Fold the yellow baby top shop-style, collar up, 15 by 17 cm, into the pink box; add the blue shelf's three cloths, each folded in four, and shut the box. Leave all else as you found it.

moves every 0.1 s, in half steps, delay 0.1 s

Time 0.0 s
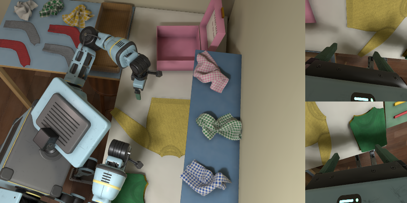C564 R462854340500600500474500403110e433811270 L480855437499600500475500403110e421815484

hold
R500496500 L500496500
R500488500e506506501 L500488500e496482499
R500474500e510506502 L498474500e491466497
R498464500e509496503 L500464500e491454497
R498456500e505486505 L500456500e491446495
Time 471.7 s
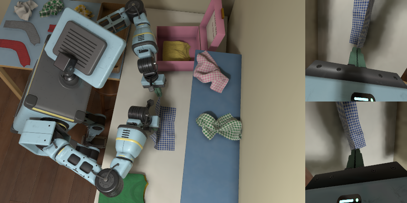C564 R494870388532594506594469487001e452818312 L500870434527593475406531513002e473812523

R458536506501498506500 L458538506501500506500
R458538506501498506500 L458538506501500506500
R458538506501500506500 L458538506501500506500
R458536506501500506500e500512500 L458538506501500506500e501512506
R458536506501500506500 L458536506501500506500e500512500
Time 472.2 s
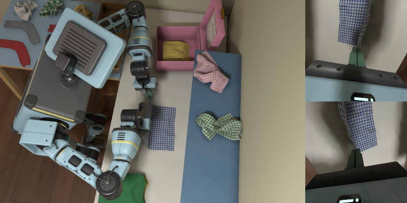C564 R483880390527596507596474487001e452822311 L489880436523594476404526513002e472817525

R458536504501500506500 L458534506501500506500e500514502
R460534504501500506500 L460534506501500506500e501516504
R460530506501500506500 L460532506501500506500
R460530506499500506500 L460530504501502506500
R460530504499500506500 L460528506501502506500
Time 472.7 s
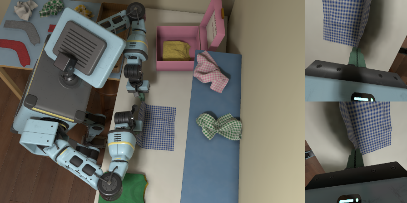C564 R472889391522597508597479487001e452827311 L478889437517596477403521513002e473821526

R460528506501500506500 L460528506501500506500
R458526506501500506500 L458528506501500506500
R458526506501500508500 L458526504501500506500
R460526504501500508500 L460524506501500508500
R464522505501498508500 L464522505501500508500
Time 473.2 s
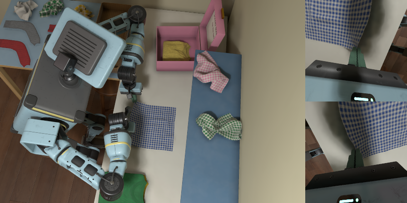C564 R461896393516598508598485487001e452833312 L467896439512597478402515513002e473826525

R470518505501500508500 L470518505501500508500e502506498
R476512504501500506500 L476514504501500506500
R486508500501500504500 L486506502501500504500
hold
R500500500
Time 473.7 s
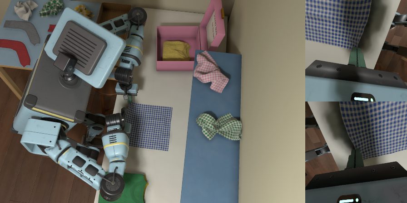C564 R456899393512599509599489487001e452835312 L462899440508597478401511513002e473828525

hold
R502498500 L502500500
R506492499e502484500 L506494499
R512486498e500484498 L510486498
R516480500e500484498 L516478498
R518476497 L518474497
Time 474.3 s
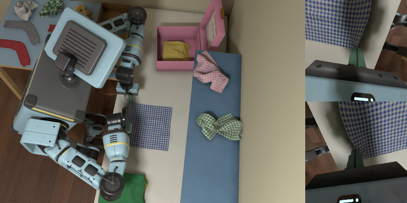C564 R458896393512599509599490487001e452833312 L464896439507597478401511513002e473826525

R518474497 L520476497
R520474497 L522474497
R524476496 L524476496
R526480496 L524480496
R526484496500500502500 L526486496500500502500
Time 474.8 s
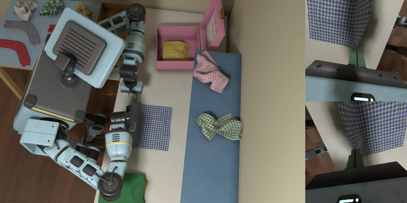C564 R464890392512599509599490487001e452828311 L470890439507597478401510513002e473822526

R528488496 L528488496
R532488495500500502500 L530488497500500502500
R534488497501500504500 L534488497501500504500
R536490497 L538490496
R538492494500500502500 L540490494500500502500
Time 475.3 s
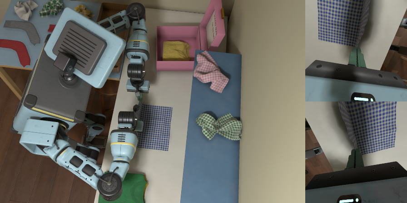C564 R472886391509599509599492486001e452827311 L479886438505598478401508513002e473821525

R538492494500500502500 L540492494500500502500e504488489
R540492496500500502500 L538492494501500504500e505492491
R538494496501500504500 L538494494e506498487
R538498496 L538498496500500502500
R536500495500500502500e505494509 L536500497500500502500
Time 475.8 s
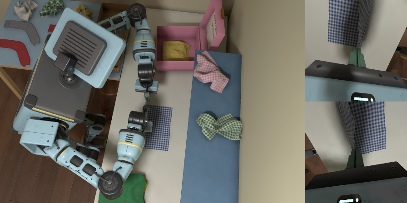C564 R482885390507599510599495486001e453827312 L488885436503598479401506514002e474820523

R536504495500500502500 L534504495501500504500
R536506497500500502500 L536506495
R536510497501500504500 L536508495500500502500
R536510497 L536510497500500502500
R536512495500500502500 L534514495501500504500
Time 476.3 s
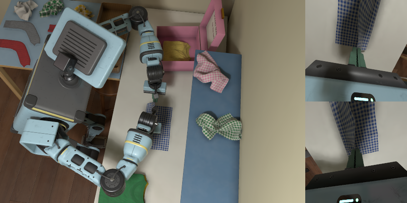C564 R493887388504599510599497486001e455828315 L499887435500598479401503514002e476822519

R534514495500500502500 L534514495
R534516497500500502500 L534514495500500502500
R532516497500500502500 L530516497500500502500
R528518496501500504500 L528516498500500502500
R526520496 L526518496
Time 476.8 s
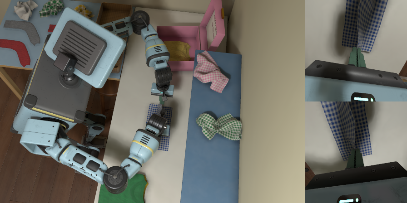C564 R501891387502599510599500486001e457831319 L507891434497598479401500514002e478825515

R528520498 L526522496e506504485
R528524498 L526526498
R526528496 L526526498
R524528496e503508510 L522530497
R522526497 L522528497
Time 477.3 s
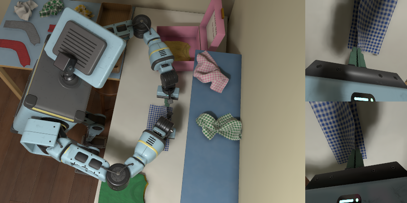C564 R508898386501599510599500486001e459834322 L514898433497598480401500514002e480828511

R516522498 L518524497
R512516500 L512516498
R508508499 L506508499
hold
hold
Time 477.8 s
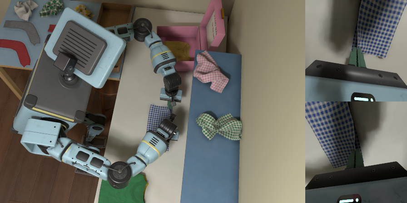C564 R511901386501599510599500487001e459836324 L516902433497598480401500514002e480830509

hold
R502504500 L500504500
R502510500 L502510500
R502512500 L502512500
R504510499500500500510 L504508499500500502510
R506504499500500500508 L506504499500500500508
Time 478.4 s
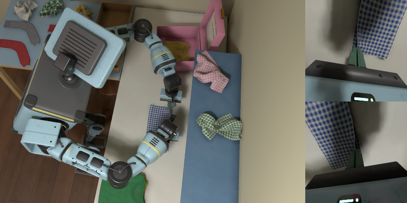C564 R512903386502599510599500486007e459837325 L517904433497598480401500514007e480831508

R508502501500500500511 L506502499500500500511
R508500501 L508500499
R510500498500500500511 L512500498500500500514
R512500498 L512500498
R512500498500500500509 L510500498500500500509
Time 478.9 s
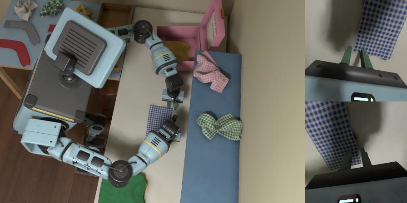C564 R515904386502599510599500486027e460837326 L519904433497598480401500514027e481832507

R510500498 L510500498
R508500499 L508500499
R506498499 L506498499
R504494499 L504496499
R500486500 L502488500
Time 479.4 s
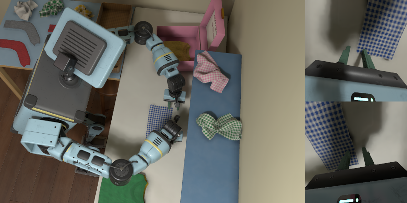C564 R516903385501599510599500486036e460837327 L521904432497598480401500514036e481832506

R500476500 L500480502
R500464498 L500470502
R500458498 L500464502
R500464498e499476496 L501462504e501474504
R500474498500502502500 L499464504500498502500
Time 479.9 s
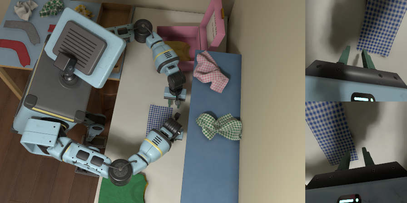C564 R516894385502599510599500486036e460832326 L522896433497598480401500513036e481828507

R499486496500514502500 L499468506501486504500
R495496497503526504500 L497474509501472506500
R493500495503534504500 L494476515501466506500
R491500493501536504503 L491476522501466506503
R489500492501534504500 L490476528501466508500
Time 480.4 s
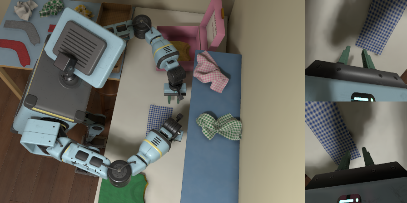C564 R515892384501599511593503464039e460832324 L520888436497598480401495490039e480824511

R487502492501534506500 L489476532499466508500
R486502490501534506500e491494483 L487478534499466508500e483480537
R484500490501534504500 L484478539501466508500
R482498487501534504500 L482478541501466506500
R480500487503534504500 L480478543501466506500
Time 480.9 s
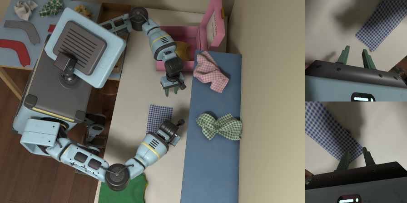C564 R511893381501599511577507436039e457831320 L516882446497598479409489459039e475819521

R480502489503534504500 L481478545501466508500
R480502487501534504500 L481480547501468508500
R480500487501534506500 L481482549501468508500
R480500487501534506503 L479482548501466508503
R478500487501534504500e487494480 L479482548501466508500
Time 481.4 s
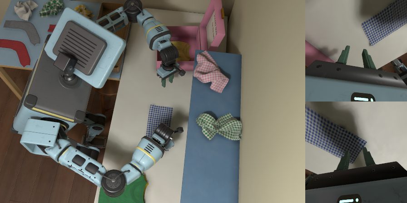C564 R505893378501599512552510415042e454832314 L511876459497598479428484433040e468817532

R478500487501534504500e487490480 L481482545501466508500
R480500487503534504500 L480484543501466508500
R482502489503534504500 L480486543501466508500
R484500488501534504500 L484486541501466506500e470494531
R484500490501534506500 L485488537501466506500e472490527
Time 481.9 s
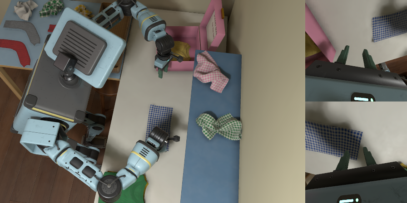C564 R500893374502599513522513403042e450830309 L506872471497598480454481413042e460816542

R487502492501534506500 L485490533499468508500
R487502492501536504503 L488490528499466508503
R491498493501534504500 L491490524501466508500
R493500495503532504500 L493494517501470506500
R495502497502520502500 L495496509501480504500
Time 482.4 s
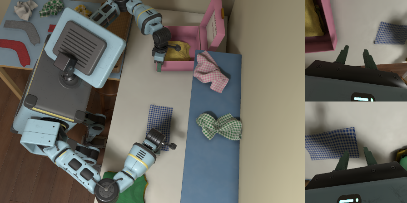C564 R497893372502599514493514401045e448831306 L503870477497598479481479404045e455815546

hold
R500500500 L500500500
hold
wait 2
R500508502496500501497
R503518504494500501495
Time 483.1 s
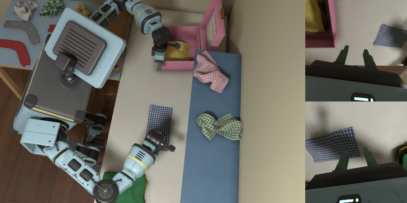C564 R497893372503599514487514402045e447831305 L503869478497598479487479403045e454815547

R503526504494500503500
R505530503494500501500
R505532505494500501500e510506515
R505534505496500501496e510506515
R505532505496500501500
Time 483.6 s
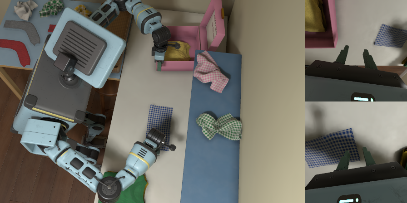C564 R498901373501600508487508401036e451834310 L503869478497598479487479403045e454815547

R503530506494500501500
R503524504494500501500
R502518502494500501500
R502510500
R500504500500500498496
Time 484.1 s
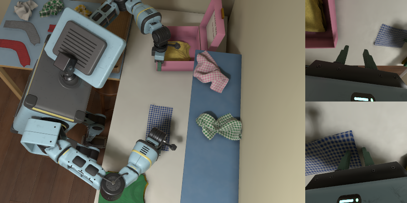C564 R499907374500600503487503401036e453836313 L503869478497598479487479403045e454815547

R500504502
R501504504500500500495
R501504506
R501504506500500500496
R501504506
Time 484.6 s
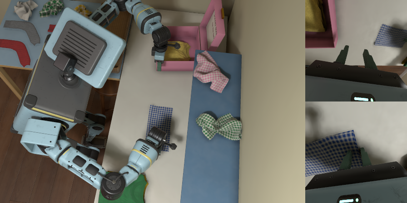C564 R499907375501600503487504401023e453836313 L503869478497598479487479403045e454815547

R499504504500500502496
R499504504
R499504506500500500495
R499504506
R499504506500500500496
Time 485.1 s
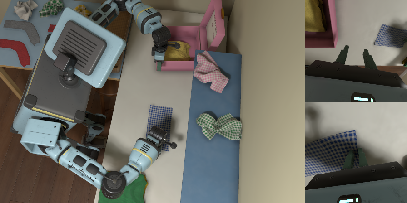C564 R499907376501600504487504401015e454836314 L503869478497598479487479403045e454815547

R501504506
R501504506500500500496
R499504504
R499506504
hold
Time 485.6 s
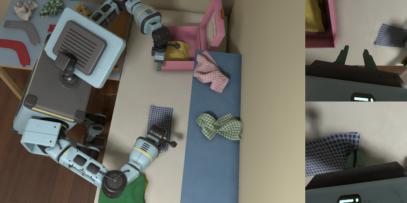C564 R499907378501600503487504401006e454836315 L503869478497598479487479403045e454815547

hold
R498506500500500502495
hold
hold
hold
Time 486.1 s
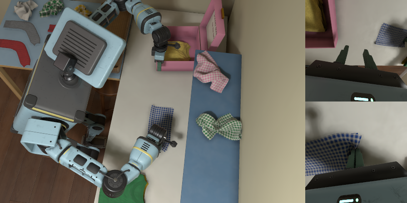C564 R499907378501600504487504401002e454836315 L503869478497598479487479403045e454815547

hold
R498504500
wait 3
Re498516500
Re493530497
Re494532499
R500494500
R500482502
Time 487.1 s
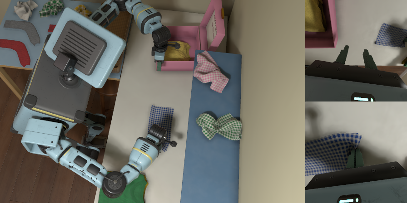C564 R499907378501600504487504401002e454841315 L503869478497598479487479403045e454815547

R501468506
R501460508
R501458508
R502460510
R502460516498500500500
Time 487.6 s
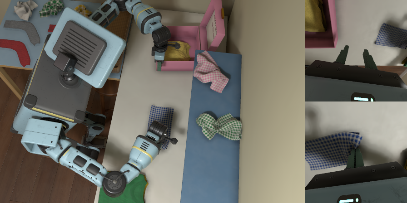C564 R499899380501600504487504401002e454838316 L503869478497598479487479403045e454815547

R503460522
R502460528498500500500
R503462534496500501500
R504468538496500501500
R504476540496500501500
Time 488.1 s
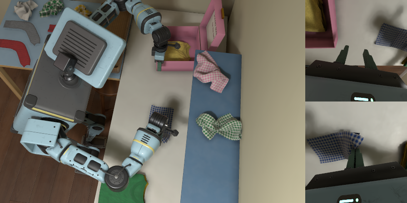C564 R500887387500600501487501401002e459832323 L503869478497598479487479403045e454815547

R504484540496500501500
R504492538496500501500
R504496538494500501500e517488542
R504496540494500501500e517486548
R504496542494500501500
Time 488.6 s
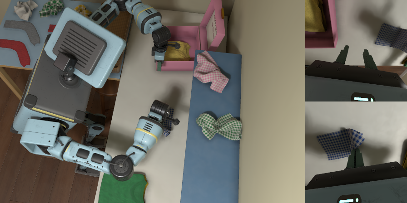C564 R501884398499600497487497401002e464829334 L503869478497598479487479403045e454815547

R504498542494500501500
R504500540494500501500
R504498540496500499500
R504502540496500499500
R504506540494500501500
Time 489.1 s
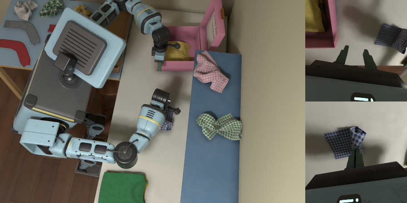C564 R503883409499600492486492401002e466828347 L503869478497598479487479403045e454815547

R504512540494500501500
R504516540494500501500
R504522538494500501500
R503524536494500501500
R503524534494498499500
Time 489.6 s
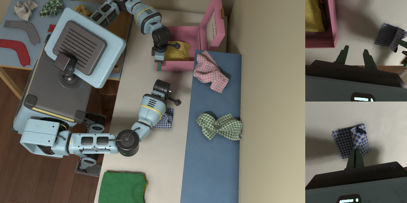C564 R504888419498599486486486402002e467831361 L503869478497598479487479403045e454815547

R505524532494498501500
R504526528496500501500
R502530526496502501500
R502530526e494508539
R502532526498500500500
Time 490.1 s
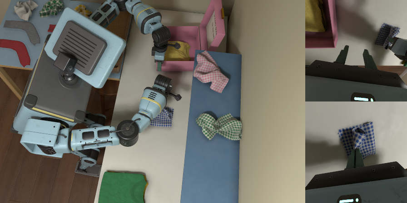C564 R505894426497598482487482403002e466834371 L503869478497598479487479403045e454815547

R501528520496498501500
R500522514
R501512508498500498500
hold
hold
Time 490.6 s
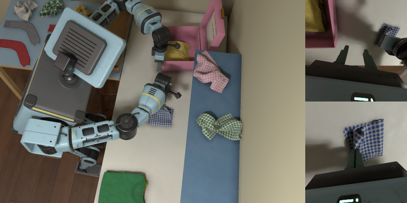C564 R505900431497598479487479403002e464836379 L503869478497598479487479403045e454815547

hold
R502506500502500500500
R502512498
R499514496502500500500
R499512496502500500510
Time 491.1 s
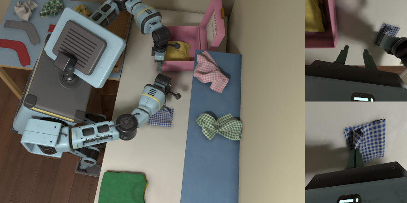C564 R505902431498598481487480403002e465837378 L503869478497598479487479403045e454815547

R502508500504500499507
R503504504506500499511
R501502506506500499500
R499502508506500501517
R502502512506500501500
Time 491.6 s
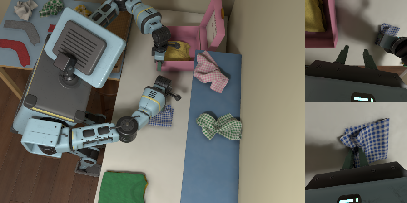C564 R506904432498599485487485402026e465839376 L503869478497598479487479403045e454815547

R502502512506500499508
R502502512506500499500
R502502512506500499500
R500500514506500499500
R500500516506500499500
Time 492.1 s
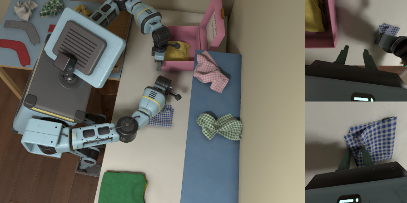C564 R506904435499599490487490401034e465839377 L503869478497598479487479403045e454815547

R502500516506500499500
R502498512506500499500
R501490508506500499500
R500480502
R500466502
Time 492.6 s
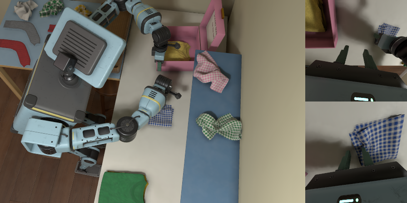C564 R506902438499600496487496401034e465839376 L503869478497598479487479403045e454815547

R500458502
R500456502502500500500e505470493
R500456500
R499462492502500500500
R496468484504500499500
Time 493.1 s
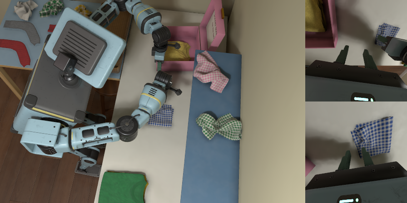C564 R506891438500600497487497401034e466833374 L503869478497598479487479403045e454815547

R491470471504500499500
R490470459504500499500
R486470448504500499500
R482470438504500499500
R481472430504500501500
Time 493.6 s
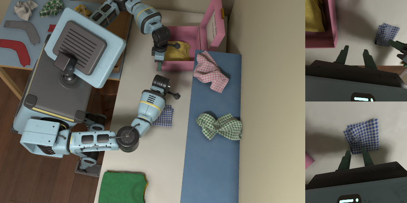C564 R503883426501600501487501401034e467830357 L503869478497598479487479403045e454815547

R480472424504500501500e493486414
R478474420504500499500e486484407
R475474419504500499500
R475478417
R477478418502500502500
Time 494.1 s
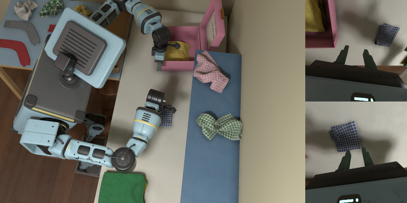C564 R497876405501600505487505401034e463827333 L503869478497598479487479403045e454815547

R478480422504500501500
R481480428504500499500
R482482434504500499500e466492436
R483484442e467490444
R487488453504500499500
